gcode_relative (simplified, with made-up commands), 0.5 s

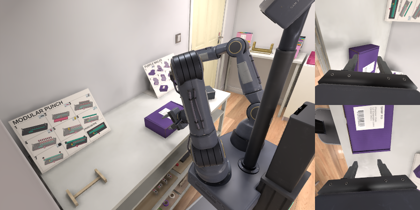R 540 -143 1008, 0 0 -100, 99 16 0, 59. L 393 126 968, 75 12 -65, 64 10 76, 60. Base. Camera -223 629 1594, 69 -49 -54, -61 -79 -6

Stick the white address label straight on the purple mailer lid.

M2
